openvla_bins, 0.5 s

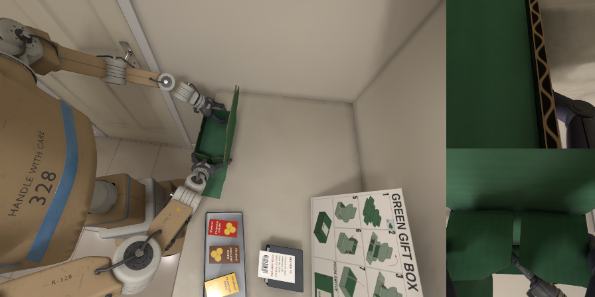R -53 36 863, 18 -39 90, -98 -17 13, 126, tips 0 -85 140, 0 75 145. L 17 -145 949, 75 36 56, 16 -92 37, 4, tips 0 12 144, 0 -9 144. Base. Camera 1670, -4 -41 -91

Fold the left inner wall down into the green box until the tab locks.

128 129 127 128 128 128 255 128 129 128 128 129 128 127 132 132 124 150 118 0 128 127 128 128 128 128 128 128 128
